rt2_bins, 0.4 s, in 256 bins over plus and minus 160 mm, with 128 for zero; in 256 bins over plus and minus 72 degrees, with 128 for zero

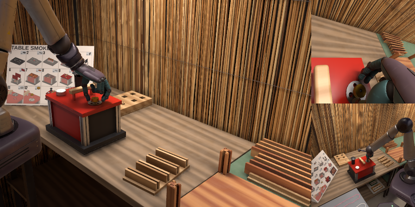R 497 -31 187, 0 0 -100, 49 -87 0, 39, tips 15 20 125, 24 74 126, 6 74 126, -10 40 66, -21 40 59. Base. Camera -473 -705 654, 84 37 -39, 41 -91 2

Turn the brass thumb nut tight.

0 128 129 128 128 127 181 152 128 128 128 128 128 128 128 128 128 128 128 128 128 128 129 128 128 128
